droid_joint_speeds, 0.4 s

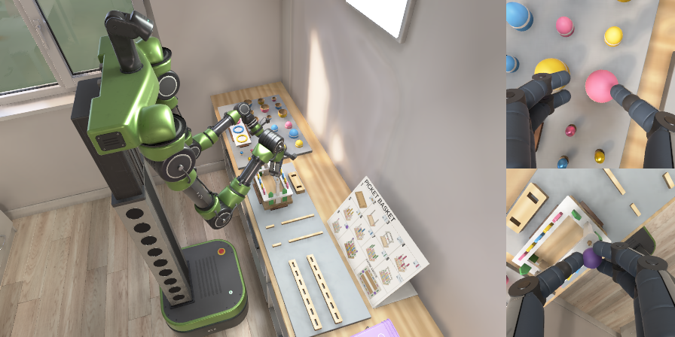R joints -24 10 120 17 -96 159, 474 -15 1010, -3 -4 -100, -62 -79 5, 10, tips 0 -15 144, 12 11 146, -12 13 147. L joints 27 0 103 40 -90 64, 530 367 867, 45 18 -87, 16 -98 -12, 43, tips 0 31 145, 12 -30 146, -12 -29 146. Torso joints 669. Base. Camera 178 -983 2070, 13 69 -71, 96 -26 -7

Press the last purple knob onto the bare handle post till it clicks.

[0.00, -0.02, -0.01, 0.00, 0.03, -0.01, 1.00, 0.000, 0.000, 0.000, 0.000, 0.000, 0.000, 0.000, 0.000, 0.000, 0.00, 0.00, 0.00, 0.00, 0.00, 0.00, 0.65, 0.000, 0.000, 0.000, 0.000, 0.000, 0.000, 0.000, 0.000, 0.000, 0.000, 0.000, 0.000, 0.000]
